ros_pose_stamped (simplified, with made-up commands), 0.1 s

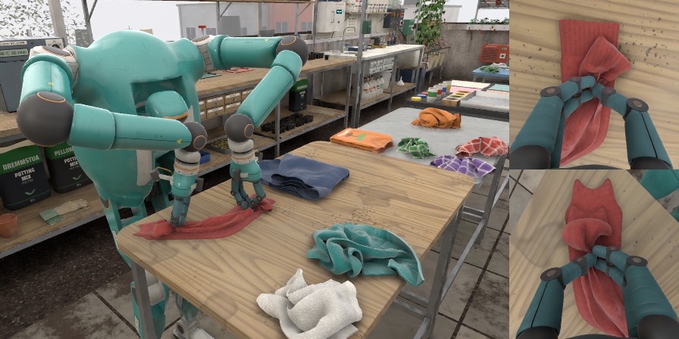R 317 -109 828, -17 -17 -97, -71 71 0, 0, tips 0 -5 142, 12 6 145, -12 7 146. L 384 89 826, -2 16 -99, 98 20 1, 0, tips 0 5 142, 12 -7 145, -12 -7 145. Base. Camera 1034 -534 1317, -65 65 -39, 71 71 -1
right_pose: {position: {x: 0.3173, y: -0.1092, z: 0.8277}, orientation: {x: 0.380, y: -0.917, z: 0.047, w: 0.110}}
right_gripper: {position: 0.0000}
right_thumb: {thumb_x: 0.0000, thumb_y: -0.0050, thumb_z: 0.1425}
right_index: {index_x: 0.0115, index_y: 0.0060, index_z: 0.1447}
right_middle: {middle_x: -0.0115, middle_y: 0.0066, middle_z: 0.1457}
left_pose: {position: {x: 0.3845, y: 0.0889, z: 0.8258}, orientation: {x: -0.631, y: -0.771, z: -0.056, w: 0.062}}
left_gripper: {position: 0.0000}
left_thumb: {thumb_x: 0.0000, thumb_y: 0.0051, thumb_z: 0.1420}
left_index: {index_x: 0.0115, index_y: -0.0067, index_z: 0.1447}
left_middle: {middle_x: -0.0115, middle_y: -0.0071, middle_z: 0.1450}
base: {forward: 0.0000, left: 0.0000, turn_left: 0.000}

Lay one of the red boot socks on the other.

right_pose: {position: {x: 0.3175, y: -0.1091, z: 0.8277}, orientation: {x: 0.381, y: -0.918, z: 0.043, w: 0.099}}
right_gripper: {position: 0.0103}
right_thumb: {thumb_x: 0.0000, thumb_y: -0.0160, thumb_z: 0.1454}
right_index: {index_x: 0.0115, index_y: 0.0150, index_z: 0.1467}
right_middle: {middle_x: -0.0115, middle_y: 0.0146, middle_z: 0.1467}
left_pose: {position: {x: 0.3845, y: 0.0888, z: 0.8258}, orientation: {x: -0.632, y: -0.771, z: -0.053, w: 0.059}}
left_gripper: {position: 0.0058}
left_thumb: {thumb_x: 0.0000, thumb_y: 0.0151, thumb_z: 0.1450}
left_index: {index_x: 0.0115, index_y: -0.0137, index_z: 0.1457}
left_middle: {middle_x: -0.0115, middle_y: -0.0141, middle_z: 0.1460}
base: {forward: 0.0000, left: 0.0002, turn_left: 0.000}
